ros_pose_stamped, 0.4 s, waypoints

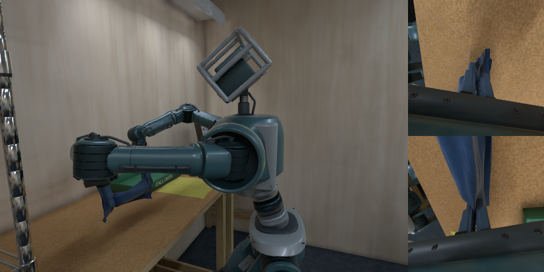R 421 -52 102, -24 13 -96, 95 -17 -26, 4. L 458 153 100, -28 -3 -96, 95 -17 -27, 4. Base. Camera -30 832 434, 23 -96 -14, -97 -23 -2
right_pose: {position: {x: 0.4209, y: -0.0519, z: 0.1019}, orientation: {x: -0.764, y: -0.630, z: 0.052, w: 0.128}}
right_gripper: {position: 0.0043}
left_pose: {position: {x: 0.4583, y: 0.1531, z: 0.1005}, orientation: {x: -0.757, y: -0.638, z: 0.119, w: 0.078}}
left_gripper: {position: 0.0044}
base: {forward: 0.0000, left: 0.0000, turn_left: 0.000}

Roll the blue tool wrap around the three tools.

right_pose: {position: {x: 0.4204, y: -0.0518, z: 0.1032}, orientation: {x: -0.764, y: -0.629, z: 0.056, w: 0.132}}
right_gripper: {position: 0.0000}
left_pose: {position: {x: 0.4571, y: 0.1532, z: 0.1023}, orientation: {x: -0.757, y: -0.637, z: 0.121, w: 0.080}}
left_gripper: {position: 0.0000}
base: {forward: 0.0002, left: 0.0000, turn_left: 0.000}
